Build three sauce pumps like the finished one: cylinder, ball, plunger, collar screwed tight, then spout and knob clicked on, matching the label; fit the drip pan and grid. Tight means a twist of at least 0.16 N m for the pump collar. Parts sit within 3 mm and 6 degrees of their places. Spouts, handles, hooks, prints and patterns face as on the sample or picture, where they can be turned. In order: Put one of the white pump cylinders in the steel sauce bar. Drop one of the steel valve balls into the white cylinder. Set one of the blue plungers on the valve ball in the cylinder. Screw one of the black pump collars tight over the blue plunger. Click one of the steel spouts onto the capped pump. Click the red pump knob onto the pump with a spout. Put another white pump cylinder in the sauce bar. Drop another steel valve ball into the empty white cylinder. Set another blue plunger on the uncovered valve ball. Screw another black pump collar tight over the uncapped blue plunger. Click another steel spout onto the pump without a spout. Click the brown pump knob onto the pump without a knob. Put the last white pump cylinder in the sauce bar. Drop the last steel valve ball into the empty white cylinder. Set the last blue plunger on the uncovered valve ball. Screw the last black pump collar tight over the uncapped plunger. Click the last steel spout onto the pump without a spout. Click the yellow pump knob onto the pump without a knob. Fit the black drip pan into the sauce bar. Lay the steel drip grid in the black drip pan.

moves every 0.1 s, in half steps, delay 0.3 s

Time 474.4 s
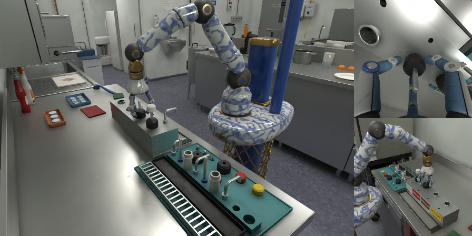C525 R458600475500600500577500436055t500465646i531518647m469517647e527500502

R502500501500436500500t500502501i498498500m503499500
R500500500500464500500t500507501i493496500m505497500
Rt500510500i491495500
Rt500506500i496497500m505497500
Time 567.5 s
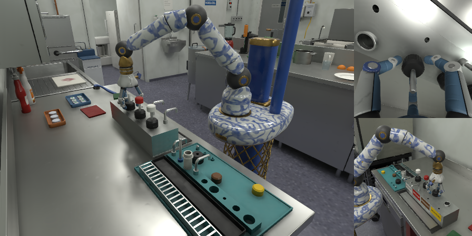C525 R443600498500600500570500429055t500465647i531518647m469517647e519506498

R500500500499464502500t500505500i493496500m505498500
R500500500500488500500t500505500i496498500
Rt500505500i496498500m505497500
R500500500t500503500i499500500m500500499
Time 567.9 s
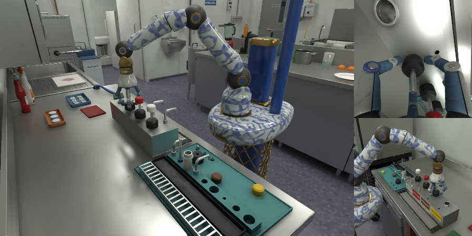C525 R443600498500600500596500471050t500467647i529517647m471517647e519505502

Rt500506498i492495497m508495497
Rt500512495i484491493m516491493
Rt500517493i478487490m522487490
Ri479488491m521488491
hold
Ri480489491
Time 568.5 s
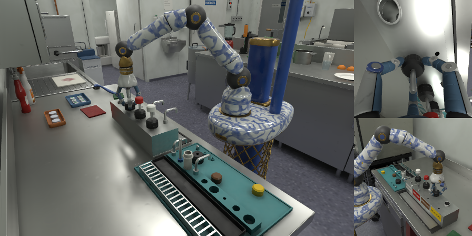C525 R443600498500600500596500471042t500471646i525514646m474515646e519506502

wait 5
R502496501
hold
hold
R502498501500524500500
R500498500500552500500
R500498500500578500500
R502498501500596500500
R502498501498604499500
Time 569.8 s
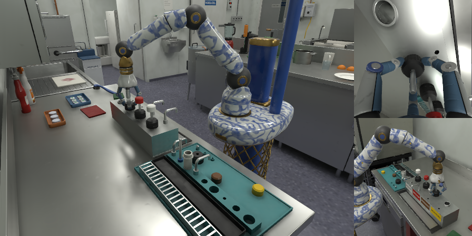C525 R443600498500600500589500454042t500471646i525514646m474515646e519506501

R500498500498608499500
R500498500501608498500e499504470
R500498500501606498500
R500500500500606500500
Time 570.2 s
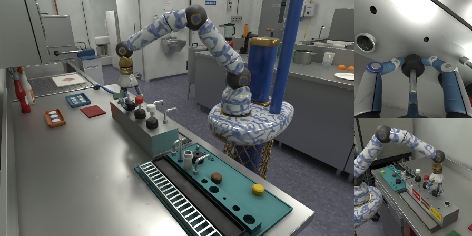C525 R443600498500600500533500406042t500471646i525514646m474516646e519506497

R499500502500608500500
R499500502500608500500
R499500502498606499500
R499500502498606499500i479490490m519487491e498510471
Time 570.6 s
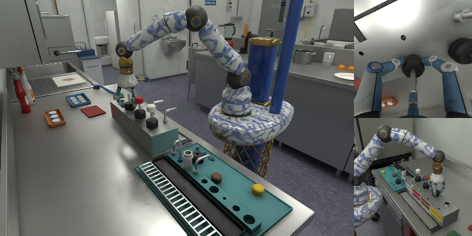C525 R443600498500600500455500410042t500471646i525514646m474516646e519507491

R499500502501606498500
R501500503501606498500
R500500504500606500500
R500500504500608500500
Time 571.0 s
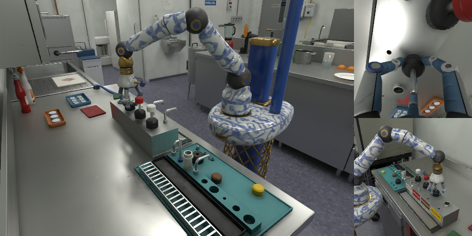C525 R443600498500600500405500469042t500471646i526514646m475516646e519509485

R500500504499608497500
R500500504499606497500i477490490m518487492
R500500504501606498500e497518471
R500502504501608498500
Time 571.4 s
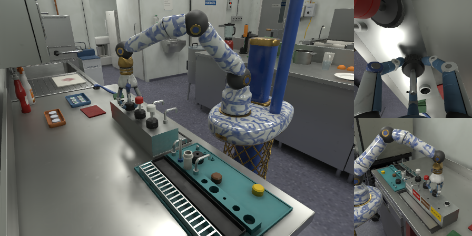C525 R443600497500600500412500547042t500471646i526514646m475515646e518511480

R502502505500608500500
R502502505500608500500
R503502503501608498500i479491491m519489492e494524472
R503502503501606498500
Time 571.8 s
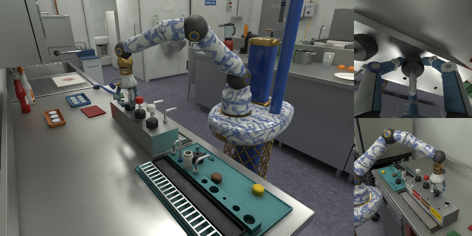C525 R443600498500600500472500596042t500470646i525514646m474514646e517515474

R502502505501606498500
R502502505499608497500
R502502505499602497500
R503502503501576498500e495520481
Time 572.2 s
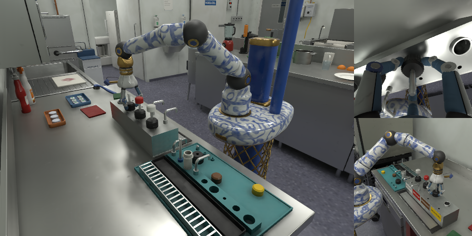C525 R443600498500600500549500587042t500470646i525514646m474514646e516520469

R502502505501548498500
R503502503500524500500i476498491m515482492
Ri476501492m514480492
Ri475503491m513478491
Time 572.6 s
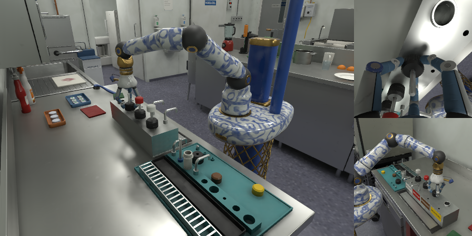C525 R443600498500600500588500547042t500470646i527508646m477520646e515523465

hold
Rt500513496i481499494m513485494
Rt500504499i494500499m504494499
Rt500499500i501500500m500501500
Rt500499500i501501500m499501500
Rt500499500i501502500m498501500
Rt500499500i501503500m498501500
Rt500497500i503503500m497501500
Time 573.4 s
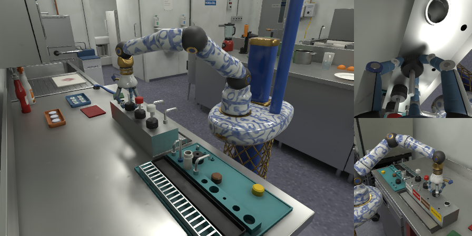C525 R443600498500600500590500544046t500468647i528507646m476521646e516523465

Rt500497499
Ri502501500
Rt500500499i501503500m498499500
Rt500500501i500505500m497497500
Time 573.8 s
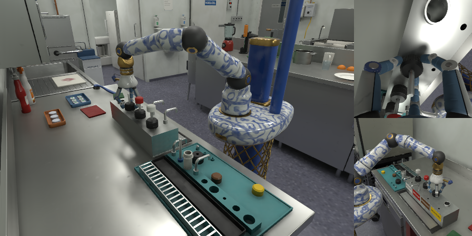C525 R443601498500600500590500544051t500465647i530510646m473522646e516523465

Rt500500501i500506501m497496500
Ri500505501
hold
hold
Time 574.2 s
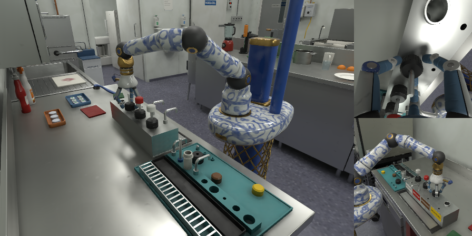C525 R443601498500600500590500544054t500464647i531514646m471520646e516523465

R500478500i500501500
R500456500
R500444500
R500438500t500503500i497499500m502498500
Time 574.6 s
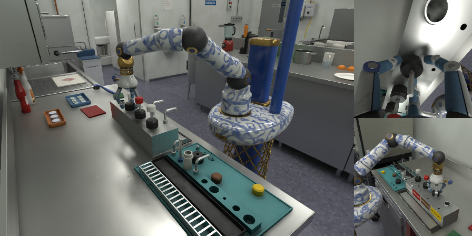C525 R443599498500600500590500544054t500464647i531517647m470518646e516523465

R499434502t500505500i495498500m504497500
R503434497500494500500t500505500
R518440477500478500500t500504500i496498500m504497500e524478499
R534446453500460500500t500506498i493496498m506496498
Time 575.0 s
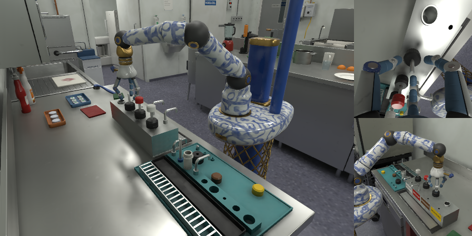C525 R443586498500600500590500544051t500467647i529517647m471517646e518518468

R548466433501442498500t500501500i499499500m501499500
R557484421501430498500
R562498415500422500500
R562506413498416499500
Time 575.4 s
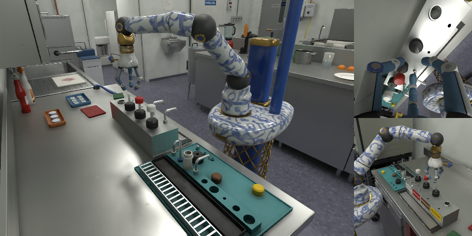C525 R450575489499600500574500567038t500473646i523514646m476513645e527512466

R562508415498408499500e567466499
R559508416500402500500
R559506416500400500500
R560506418500400500500
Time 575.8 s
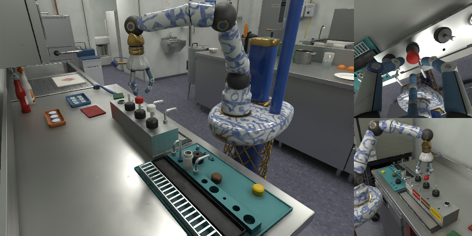C525 R463575471500600500520500598042t500471647i525514647m475514646e544503464

R557506421500400500500
R556506423500400500500
R554506423499400497500
R554506423498400499500
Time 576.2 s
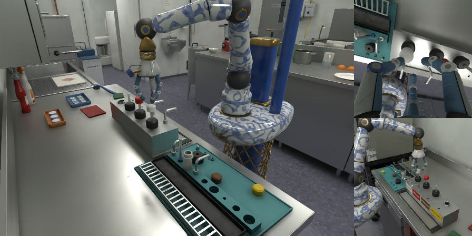C525 R477577453499600500447499585042t500471647i525514647m475514646e555497468

R555506421498400499500e519494505
R559508420500400500500e518498498
R558512420500400500500e513500494
R558514420498400499500e508504490
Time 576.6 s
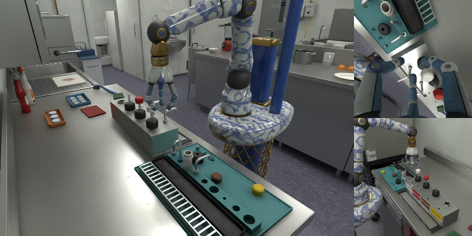C525 R489578436500600500403500526042t500471647i525514647m475514646e560494471

R558520418498404499500
R558528418498410499500
R557540421498414499500
R552552428498422499500
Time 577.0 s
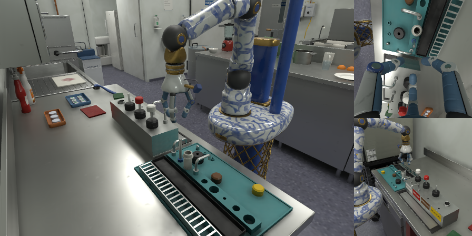C525 R502582419500600501412500453042t500471647i525514647m475514646e562495469

R542566442498432499500
R530576456498444499500
R516566476498464499500
R506548491499482502500
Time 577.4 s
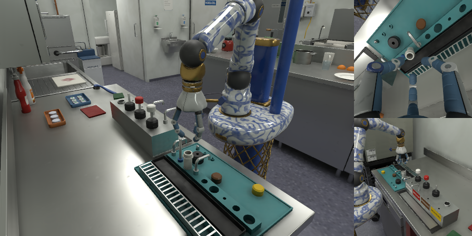C525 R513593403500600501453500412042t500471647i525514647m475514646e562499461

R502524501
R502506501498498499500
hold
hold
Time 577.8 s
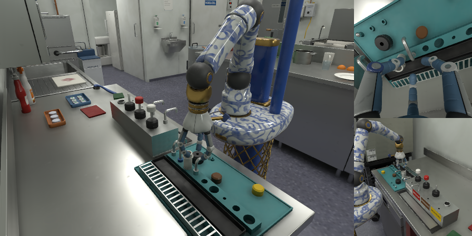C525 R516604400499600501469500405042t500471647i525514647m475514646e561503457

hold
R500520500
R498538499
R498550499
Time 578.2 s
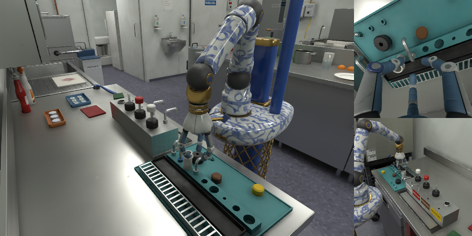C525 R516604400500600500470500405042t500471647i525514647m475514646e561503457

R498550499
R499540502
R500528500e501510486
R502514501
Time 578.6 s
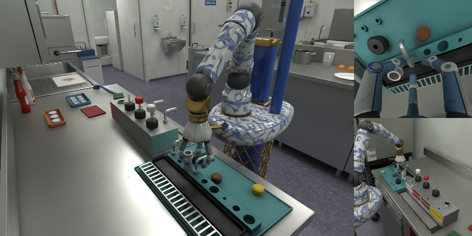C525 R516614400500600500470500405042t500471647i525514647m475514646e559506453

R500504500
hold
Rt500503500i498499500m502499500
Rt500505500i496498500m504498500
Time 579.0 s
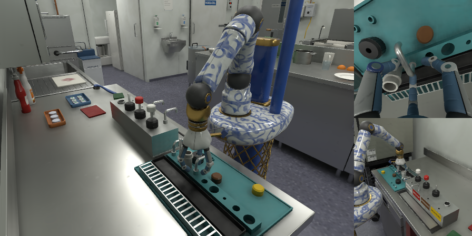C525 R516618400500600500470500405042t500471647i525514647m475514646e559507451

Rt500505500
Rt500505500i496497500m504498500
Rt500505500i496497500m504498500
Rt500505500i496497500m504498500
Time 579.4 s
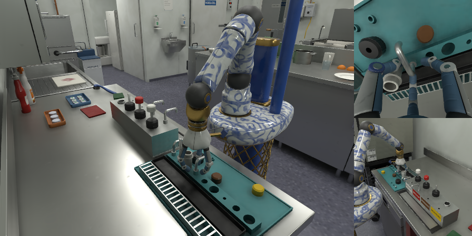C525 R516618400500600500470500405035t500475647i522513647m478513646e559507451

Rt500505500i496498500m504498500
Rt500505500i496498500m504498500
Rt500505500i496498500m504498500
Rt500505500i496498500m504498500
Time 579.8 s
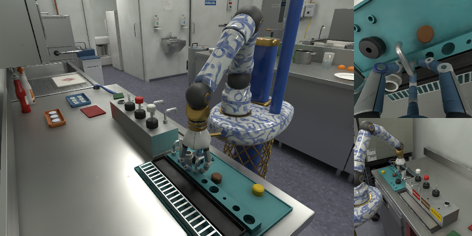C525 R516618400500600500470500405025t500481647i518510647m482511646e559507451

Rt500505500i495498500m504498500
Rt500505500i495498500m504497500
Rt500505500i495497500m504497500
Rt500505500i495497500m504497500
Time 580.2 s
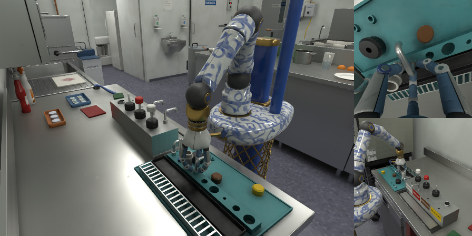C525 R516618400500600500470500405014t500487647i514508647m486509646e559507451

Rt500500499i498498500m504498500
Rt500502499m501500500
Rt500510495i489493493m510494494
Rt500518490i479488485m519489486
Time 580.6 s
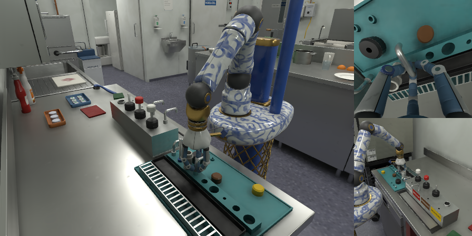C525 R516618400500600500470500405007t500490648i510506648m489506647e559507451

Rt500523486i473484479m525485480
Rt500519489i476486483m522487484
Rt500515492i481489487m517490489
hold
